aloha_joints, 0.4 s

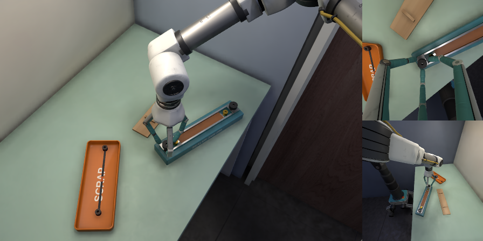R joints 94 45 -124 92 -89 58 37, 503 -216 58, 0 0 -100, -99 -16 0, 37, tips 0 -25 200, 22 12 199, -22 13 200. Torso joints 420. Base. Camera 250 208 881, 26 -51 -82, -86 -51 5
[1.644, 0.781, -2.172, 1.609, -1.546, 1.011, 0.648, 0.21, 0.000, -0.025, 0.200, 0.022, 0.012, 0.199, -0.022, 0.013, 0.200, 0.420, 0.000, 0.000, 0.000]

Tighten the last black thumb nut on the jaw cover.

[1.637, 0.780, -2.161, 1.605, -1.547, 1.023, -0.497, 0.21, 0.000, -0.025, 0.200, 0.022, 0.012, 0.199, -0.022, 0.013, 0.199, 0.419, 0.000, 0.000, 0.000]
